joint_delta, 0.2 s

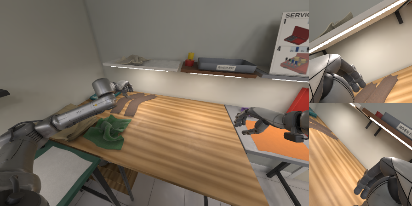R joints 95 99 -104 143 40 -33 69, 544 -263 162, 23 12 -97, 87 42 26, 20, tips 16 32 134, 25 68 135, 6 69 136, -11 70 131. L joints 35 67 -28 121 28 -64 68, 697 343 168, 47 -12 -88, -88 -14 -45, 39, tips 14 -23 134, 25 -78 136, 7 -78 135, -11 -79 131. Torso joints 560. Base. Head 15 33. Camera 140 23 499, 81 22 -55, 26 -97 0

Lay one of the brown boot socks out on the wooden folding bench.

R499500500500499501500499t500500500m500501500 L523498486514600378446501t499500500r500500500 B500500500
